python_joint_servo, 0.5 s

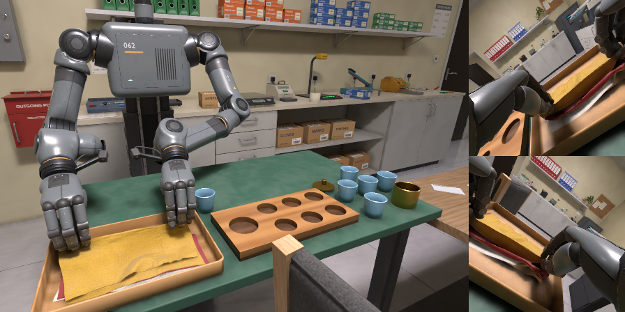R joints 9 20 -14 98 7 -45 22, 651 -238 55, 35 7 -93, 93 4 35, 0, tips 17 41 122, 24 57 123, 6 57 124, -13 53 121. L joints 39 15 -61 78 -13 -58 78, 651 -60 51, 34 -7 -94, -94 6 -35, 0, tips 16 -40 125, 24 -53 126, 6 -53 125, -13 -48 121. Torso joints 670. Base. Camera 1167 -159 381, -86 39 -34, 42 91 1
right.servo_j([0.152, 0.357, -0.243, 1.712, 0.119, -0.781, 0.380])
right.gripper.move(0.000)
right.move_thumb(0.017, 0.041, 0.122)
right.move_index(0.024, 0.057, 0.123)
right.move_middle(0.006, 0.057, 0.124)
right.move_ring(-0.013, 0.053, 0.121)
left.servo_j([0.688, 0.265, -1.070, 1.365, -0.229, -1.013, 1.359])
left.gripper.move(0.000)
left.move_thumb(0.016, -0.040, 0.125)
left.move_index(0.024, -0.053, 0.126)
left.move_middle(0.006, -0.053, 0.125)
left.move_ring(-0.013, -0.048, 0.121)
torso.move(0.670)
base.move(0.000, 0.000, 0.000)

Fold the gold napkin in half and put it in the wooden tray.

right.servo_j([0.170, 0.358, -0.245, 1.678, 0.132, -0.766, 0.373])
right.move_thumb(0.018, 0.045, 0.121)
right.move_index(0.024, 0.053, 0.122)
right.move_middle(0.006, 0.056, 0.124)
left.servo_j([0.701, 0.251, -1.069, 1.322, -0.227, -0.988, 1.363])
left.move_thumb(0.018, -0.055, 0.120)
left.move_index(0.023, -0.042, 0.122)
left.move_middle(0.006, -0.048, 0.123)
